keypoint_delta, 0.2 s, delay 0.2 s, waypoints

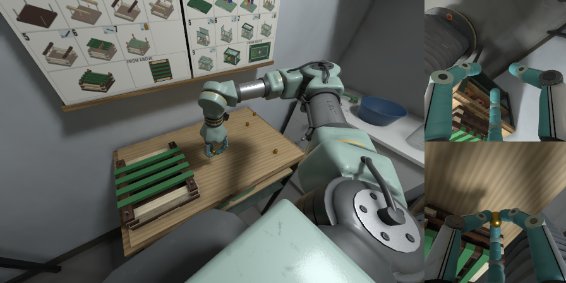R 5 464 393, 0 100 0, 47 0 -88, 13, tips 0 -14 146, 13 7 146, -12 7 146. L -487 419 -80, 0 100 0, -95 0 -30, 49, tips 0 33 147, 28 -17 146, -28 -16 147. Base. Head -34 46. Camera 716, 0 72 70, 100 0 0

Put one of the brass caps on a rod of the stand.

R388481486506501489495501509t500513493i484491490m517490489 L500500499504500502495500500t500502499i500500501m500500500 B500500500 E500500
